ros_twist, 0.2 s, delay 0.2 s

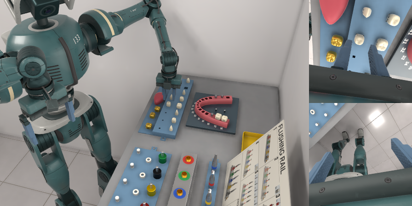R 358 -213 370, 0 0 -100, 0 -100 0, 110. L 266 401 75, 0 1 -100, 89 46 1, 33. Base. Camera 982 -467 923, -54 58 -62, 74 67 -3

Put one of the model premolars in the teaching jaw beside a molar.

right_twist: {linear: {x: 0.000, y: 0.000, z: 0.000}, angular: {x: 0.00, y: 0.00, z: 0.00}}
right_gripper: {position: 0.110}
left_twist: {linear: {x: -0.001, y: 0.001, z: -0.003}, angular: {x: 0.00, y: 0.00, z: 0.00}}
left_gripper: {position: 0.033}
cmd_vel: {linear: {x: 0.000, y: 0.000}, angular: {z: 0.00}}
